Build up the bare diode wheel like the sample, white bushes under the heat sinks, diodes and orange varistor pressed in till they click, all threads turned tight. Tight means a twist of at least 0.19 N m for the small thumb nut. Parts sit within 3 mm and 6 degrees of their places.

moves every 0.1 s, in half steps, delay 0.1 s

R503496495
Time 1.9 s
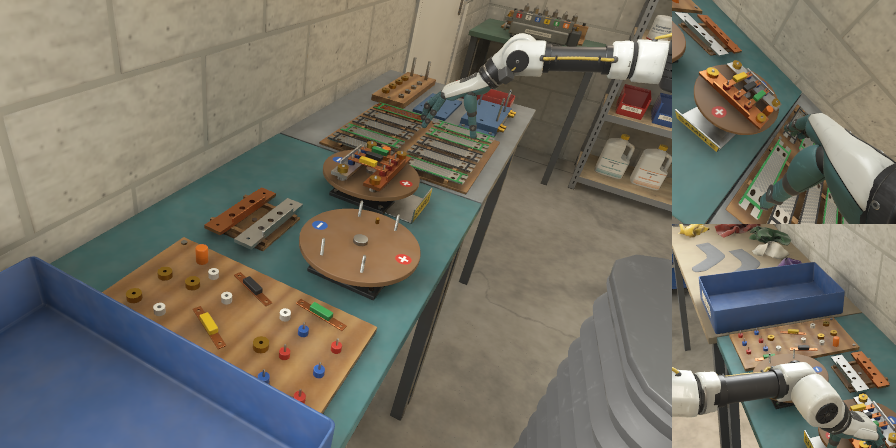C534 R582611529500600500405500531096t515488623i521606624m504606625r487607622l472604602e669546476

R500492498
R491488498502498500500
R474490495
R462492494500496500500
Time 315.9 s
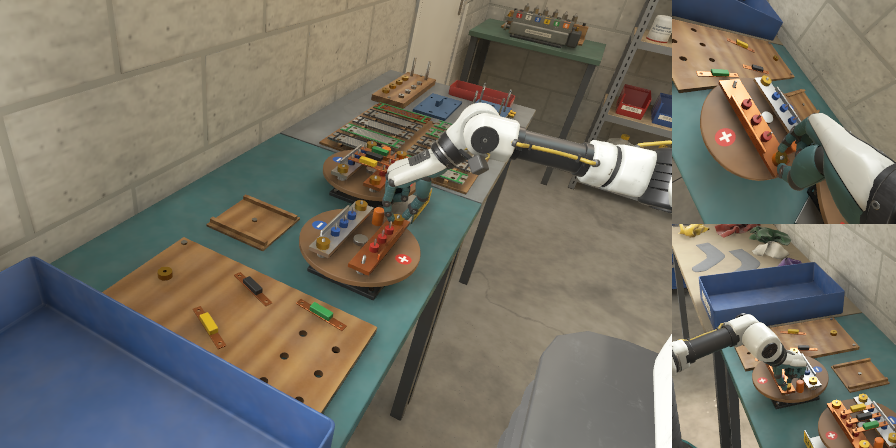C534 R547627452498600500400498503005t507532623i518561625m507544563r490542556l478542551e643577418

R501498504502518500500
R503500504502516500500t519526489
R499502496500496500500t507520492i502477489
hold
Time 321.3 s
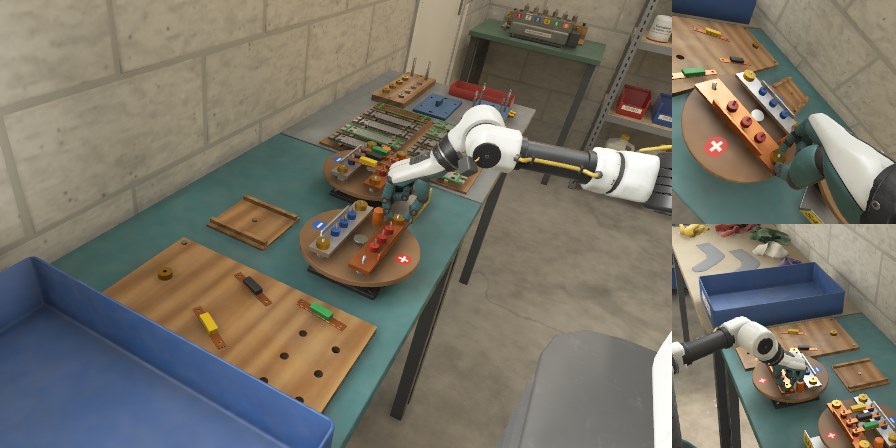C534 R547627453498600500403498524006t511531624i516563625m506544564r490541557l478541552e645578416

R499496494502540500500
R499496496502540500500t511530488r499501499
R499496496500538500500
R500496498500538500500
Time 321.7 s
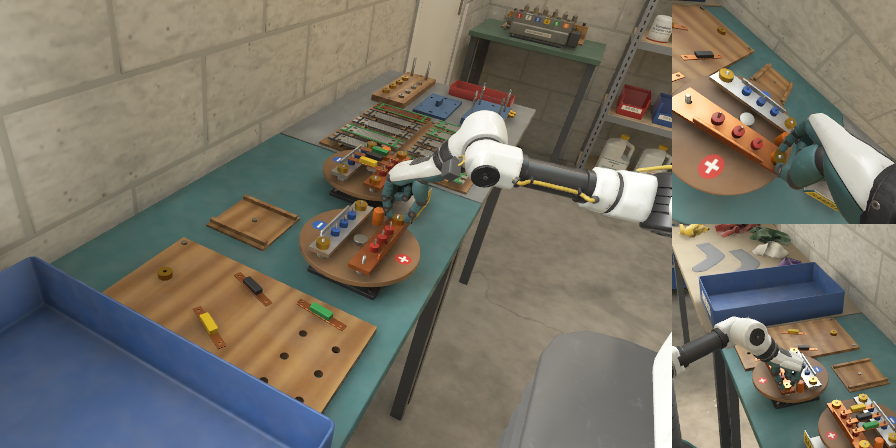C534 R547627452498600501413498549007t510532624i516562625m506545563r490542556l478542551e645585413

R500496498500538500500t514530488i504473488r500501499
R501496496500540498500
R501496496502534498500t517530488r500501500
R502498498502524498500
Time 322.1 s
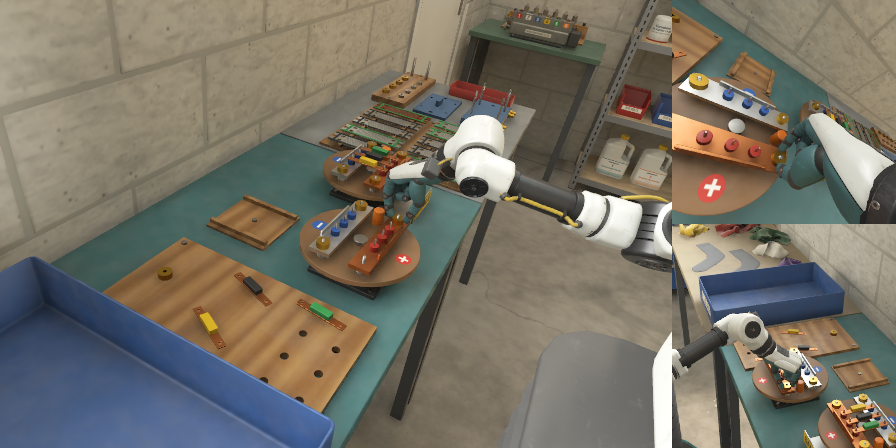C534 R547627452498600501429498571006t508532623i517562625m506545563r490543556l478542551e639595406

R502498498500516500500
R502498498500514500500t519530487
R500496498500500500500
hold
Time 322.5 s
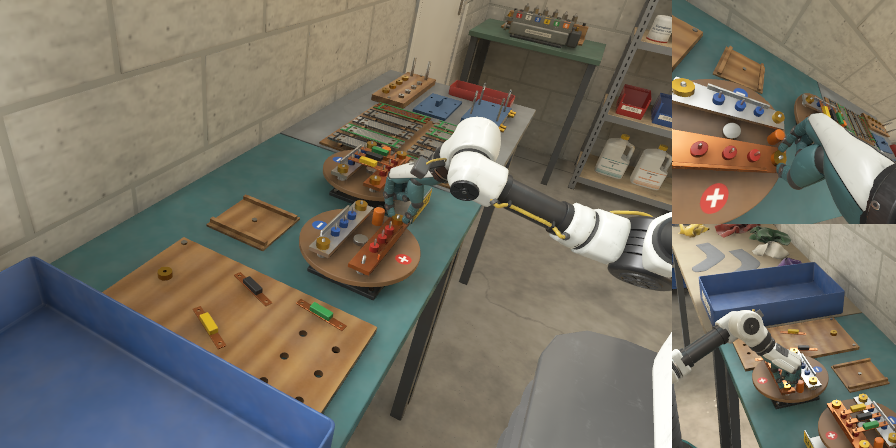C534 R547627452499600501437498578006t508532623i517562625m506545563r490543556l478542551e635601403

Rt520530487
hold
R499506496t505525489i504475488
hold
R499504496t504521492i503479491m500500502r500500501
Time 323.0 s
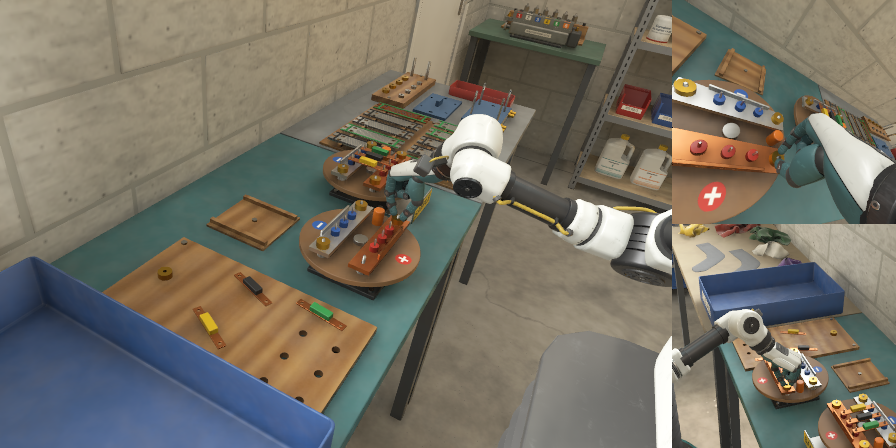C534 R547626452498600502435498576000t513536623i517558624m506545563r490543556l478542551e636600404

Rt504506498i501493498m500499505r500498503l500499501
R499500496t502492501i498507501m500499509r500497506l501497505
R497496495t500488501i497511501m500501507r500499505l501498505
R497488496t501486502i497512501m500500502r500500504
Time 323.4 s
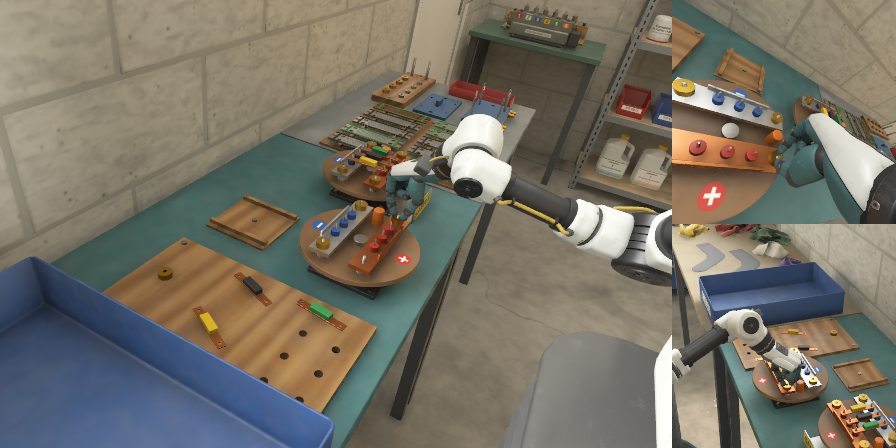C534 R547626453498600501435498576000t514536623i517559624m506543568r490541559l478540553e636600404

R497482496t500489501m500500502r500500502l500500502
R500482498t500497500i499502500m500500502r500500502l500500502
Rt500501500i500499500r500500502
Rm500500502r500500502l500500502
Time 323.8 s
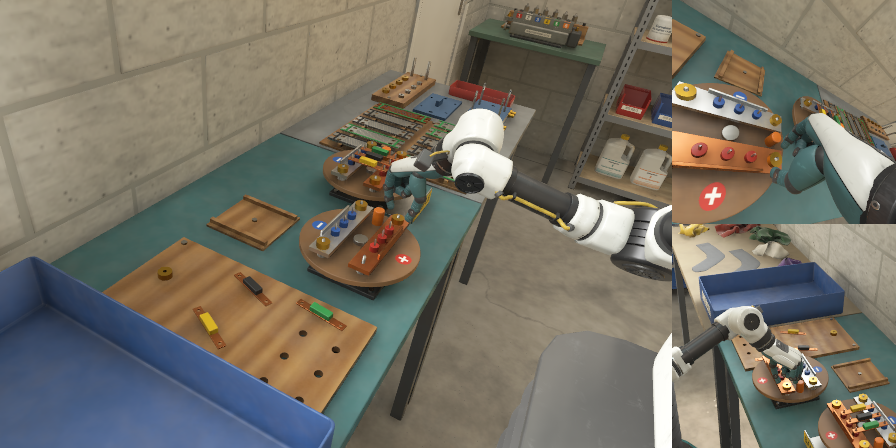C534 R547623452499600501435498576019t515523624i515570625m506544572r490541564l478539557e636598405

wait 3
Rl501500500
R498498498
hold
hold
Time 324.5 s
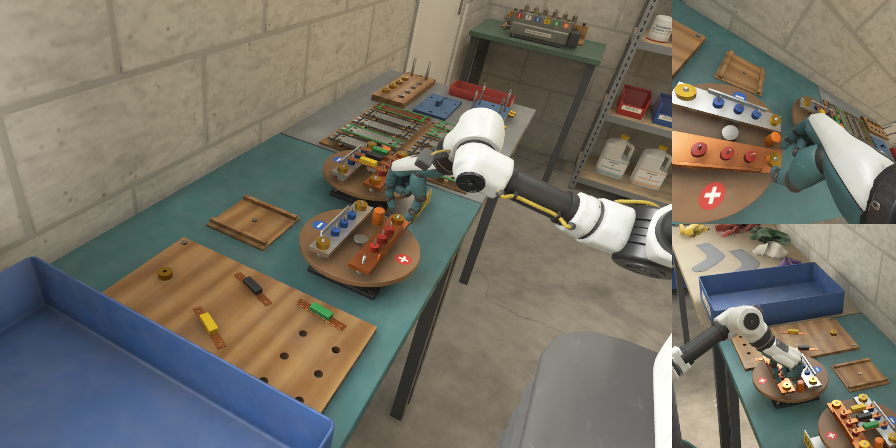C534 R547623452499600501435498576017t515524624i515569625m506544574r490541566l479539559e636598405

R498492498500484498500
R498490498500466498500
R498492498500440498500
R499496496500422498500
